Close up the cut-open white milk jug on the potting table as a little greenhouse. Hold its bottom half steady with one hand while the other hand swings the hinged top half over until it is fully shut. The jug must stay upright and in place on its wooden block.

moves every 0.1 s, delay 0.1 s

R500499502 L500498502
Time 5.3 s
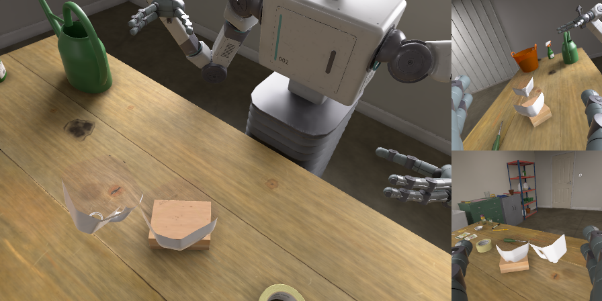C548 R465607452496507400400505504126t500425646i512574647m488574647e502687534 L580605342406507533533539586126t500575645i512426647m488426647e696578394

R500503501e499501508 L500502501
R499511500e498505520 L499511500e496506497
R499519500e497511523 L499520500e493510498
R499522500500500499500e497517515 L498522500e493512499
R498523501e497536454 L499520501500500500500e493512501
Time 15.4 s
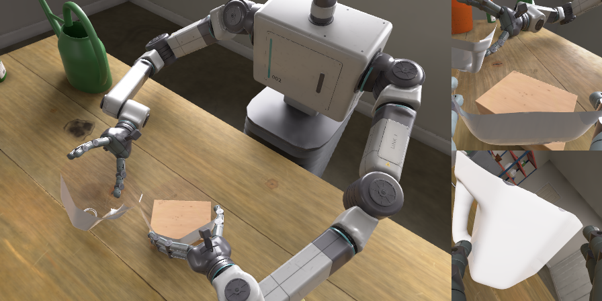C548 R433664375482496402450415513126t500425645i512574647m488574647e451664528 L491671347451531581585500552126t500583641i512416641m488418642e596647357

R500476501503496518500
R504477500504497518500
R506477499504497518500t500501501
R509476498503497519500
R510476498503498519500
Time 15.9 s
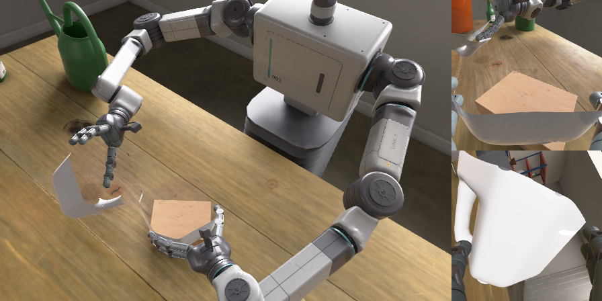C548 R434653375489497401478403506126t500424645i512574647m488574647e444650528 L491671347451531581585500552126t500583641i512416641m488418642e596647357

R512477498504498519500
R513476498504498518500 Lm500506502
R515477498504499517500
R516478498504500518500t500501500e496484493
R518478497504500517500e496486492
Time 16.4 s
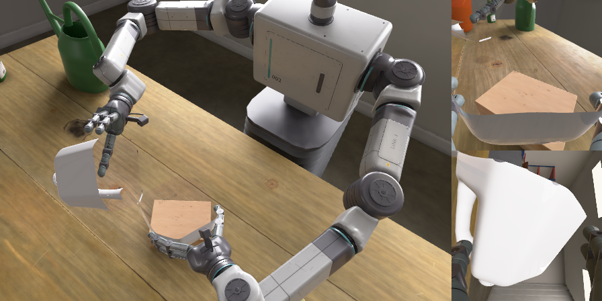C548 R440641374493500400513401499126t500425646i512574647m488574647e440635527 L491671347451531581585500552126t500583641i512416641m488419642e596647357

R520480496505500516500e496484490
R522481496506501516500e496484488
R524481495507502516500e496485486
R525485494509504515500
R525485493510505515500
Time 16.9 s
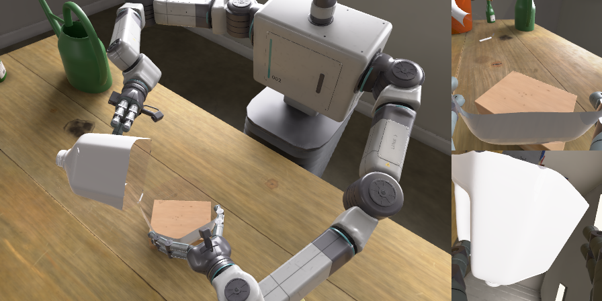C548 R451631371489509401543410487126t500426646i512574647m488574647e438627523 L491671347451531581586500552126t500583641i512416641m488419642e596647357

R525489492511506513500
R524491491512508512500
R524493491513509512500t500499500
R522495492512509511500
R522496493510507511500
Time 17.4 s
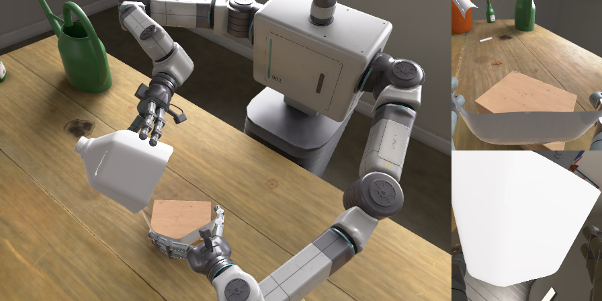C548 R463627367472526408559429462126t500425646i512574647m488574647e437621507 L491671347451531581586500552126t500583641i512416641m488419642e596647357

R520497494509506511500e506481465 Lt500495503i500506503m500506503
R518497495507506511500t500501500e507475469
R516497495506505510500e509475471
R517500496506504510500e510475473
R519501497505504510500e513474472
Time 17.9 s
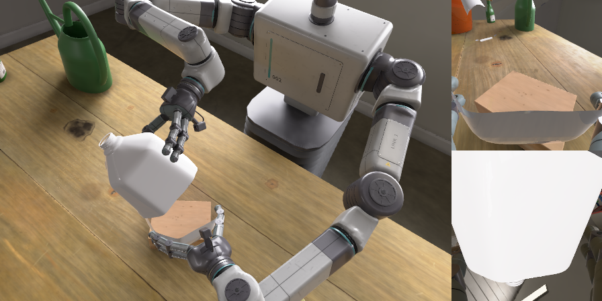C548 R472627364457531415567449447126t500425646i512574647m488574647e440610490 L491671347451531581586500552126t500584641i512416641m488420642e596647357

R522504499505504511500e516475470
R524507500505504511500e517477470
R523508500505503511500e520476471
R522509501504503511500e522476472
R519509501503503510500e523478474 Li500505502
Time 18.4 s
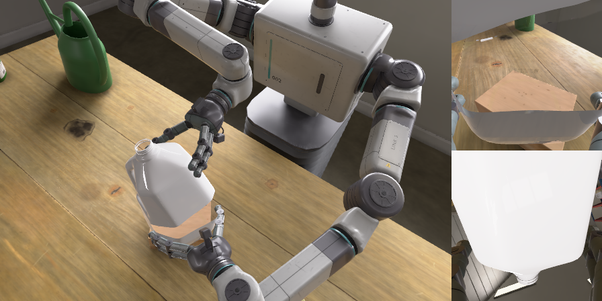C548 R484631363444527422572471438126t500425646i512574647m488574647e451593472 L491671347451531581586500552126t500584641i512417641m488420642e596647357

R517510501503502509500e523481476
R515511500503501508500e522482480
R513512500503501507500e524485479
R513511501502501507500i500499500e525485480
R513513503502501507500e526487480
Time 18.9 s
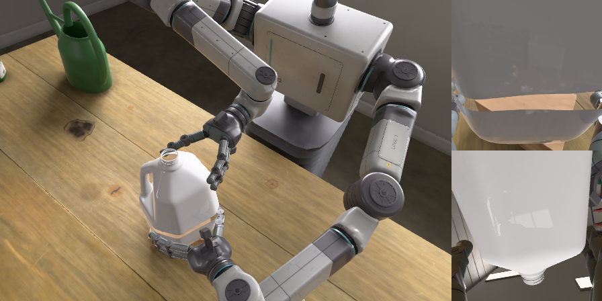C548 R492638363438521425574485435126t500425646i512574647m488574647e465582461 L491671347451531581586500552126t500584641i512417641m488420642e596647357

R512510504502501505500e524488484
R511510506502501504500e522489487
R511509509502500503500e515493491
R511507511502499502500e513493494
R509504511502500501500e513491496
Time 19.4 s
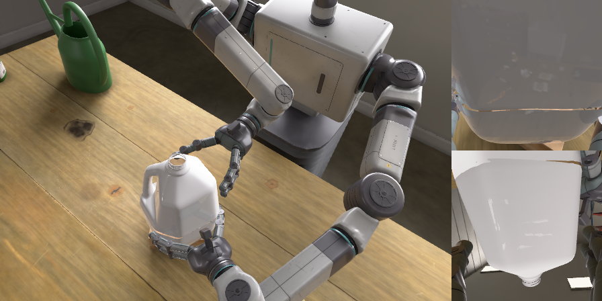C548 R498644366436519426575493434126t500425646i512573647m488574647e476575455 L491671347451531581586500552126t500584641i512417641m488420642e596647357

R507502509e510493497
R503500505501500500500e504497499
hold
hold
hold
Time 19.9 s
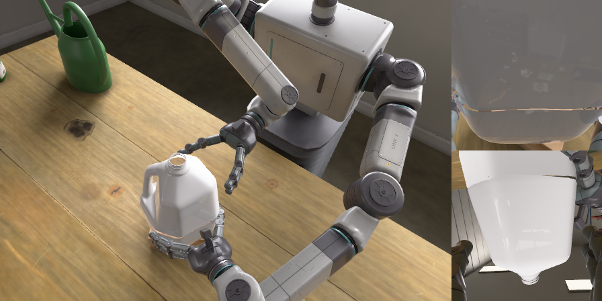C548 R500645368436520426575495434126t500425646i512573647m488574647e479573455 L491671347451531581586500552126t500584641i512417641m488420642e596647357

hold
hold
R500498502 Li500503502m500507503
hold
R499499502
R500499502
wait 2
R502499504 Lt500497501i500502501m500503501
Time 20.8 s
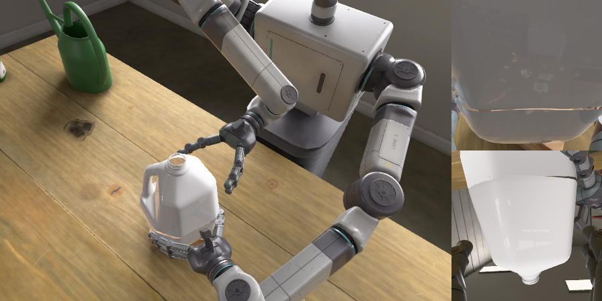C548 R500645368436520426575495434126t500425646i512573647m488574647e479573455 L491671347451531581586500552126t500583641i512416641m488420643e596647357

R504500507501499500500 Lt500501500i500500501m500500501
R506501509 Lt500501499i500499499m500499499
R507501512502499500500 Lt500502499i500498499m500498499
R508502514 Lt500502499i500498498m500498498
R509502515502499501500 L501498502t500503498i500497498m500497498
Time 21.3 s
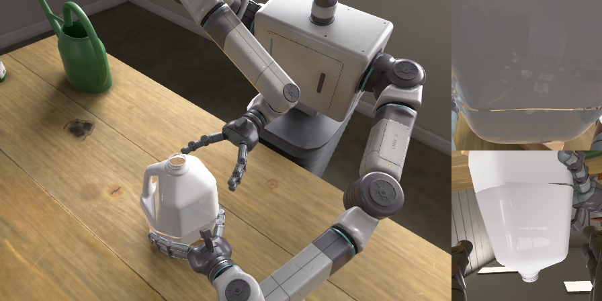C548 R503646372437522426576497435126t500425646i512573647m488574647e479572455 L491671347451531581586500552126t500585639i512415640m488418642e596647357

R509502515502499501500 L502497500t500508494i500493494m500491494
R508501515502499500500 L503497497t500512489i500487491m500485490
R507501514502499499500 L505496494t500513488i500486490m500483489
R506501513502499500500 L507494491
R504501510 L509492488
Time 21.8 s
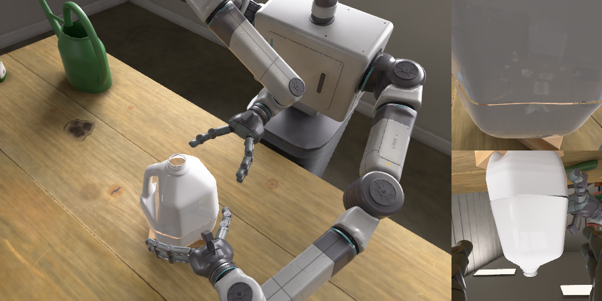C548 R507648380438525425577499436126t500425646i512573647m488574647e480571456 L493670344451531581586500552126t500599628i512401631m488401631e595646357

R504500508501500500500 L511492485
R503500506501500499500 L512491483
R502499504 L513490483
R500499503 L511492487
L509493489
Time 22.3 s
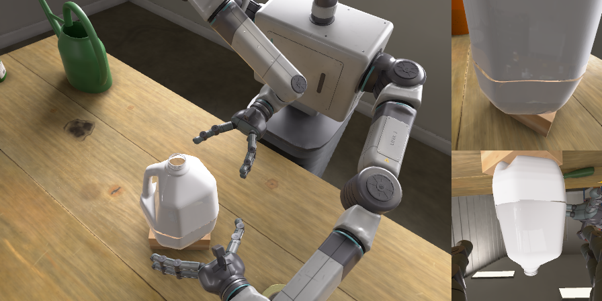C548 R509648383439526425577500436126t500425646i512573647m488574647e480571456 L498667335451531581586500552126t500601626i512400630m488398629e592643357

L507494493
L505495497e478496511
L504496501e484498508
Le492500505
Le496501502
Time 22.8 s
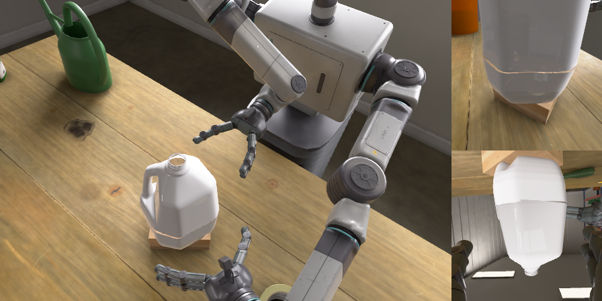C548 R508649383439526425577500436126t500425646i512573647m488574647e480571456 L500665330451531581586501552126t500601626i512400630m488398629e583640361

hold
hold
hold
hold
hold
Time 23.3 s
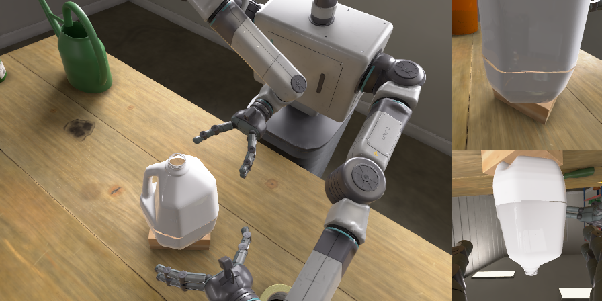C548 R508648383439526425577500436126t500425646i512573647m488574647e480571456 L501665330451531581586500552126t500601626i512400630m488398629e583640361

hold
hold
hold
hold
hold
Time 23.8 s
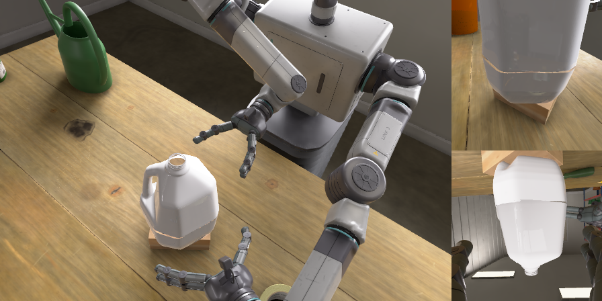C548 R508648383439526425577500436126t500425646i512573647m488574647e480571456 L501665330451531581586500552126t500601626i512400630m488398629e583640361

done
